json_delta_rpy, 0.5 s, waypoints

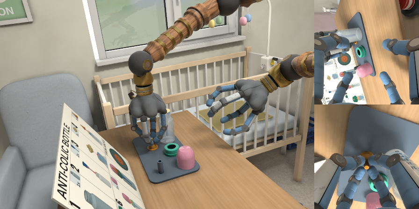R 765 -565 49, 0 0 -100, -76 65 0, 14, tips 0 -18 179, 19 0 180, 0 16 180, -18 0 180. L 544 -445 106, 65 -50 -57, -75 -32 -58, 99, tips 0 57 179, 61 0 179, 0 -61 179, -59 0 179. Camera 1083 145 497, -42 -83 -38, -86 49 -12

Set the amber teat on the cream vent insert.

{"right": {"position": {"x": 0.1, "y": -0.1, "z": -0.1}, "grip": 0.00, "thumb": {"thumb_x": 0.0, "thumb_y": 6.9, "thumb_z": -1.6}, "index": {"index_x": -8.7, "index_y": 0.0, "index_z": -2.6}, "middle": {"middle_x": 0.0, "middle_y": -9.0, "middle_z": -3.4}, "ring": {"ring_x": 9.5, "ring_y": 0.0, "ring_z": -2.8}}, "left": {"grip": 0.40, "thumb": {"thumb_x": 0.0, "thumb_y": -22.0, "thumb_z": 0.0}, "index": {"index_x": 0.7, "index_y": 0.0, "index_z": -0.5}, "middle": {"middle_x": 0.0, "middle_y": -0.8, "middle_z": -0.5}, "ring": {"ring_x": 23.9, "ring_y": 0.0, "ring_z": 0.0}}}
